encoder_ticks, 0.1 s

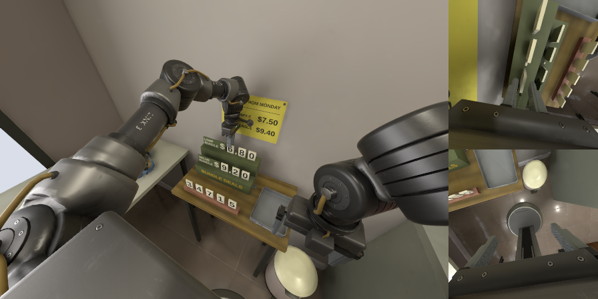R joints 118 6 -88 136 -72 23 -136, 314 -50 312, 0 0 -100, 0 -100 0, 110. L joints 107 19 -132 58 -66 32 43, 663 311 214, 0 0 -100, -100 -4 0, 22. Torso joints 800. Base. Camera 124 42 685, 66 38 -65, 50 -87 0
3391,2115,1048,3592,1223,2305,499,110,3263,2261,546,2711,1293,2416,2534,22,800,0,0,2048

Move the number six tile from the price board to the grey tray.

3391,2116,1048,3593,1224,2305,500,110,3239,2265,552,2711,1309,2396,2540,14,800,0,0,2048
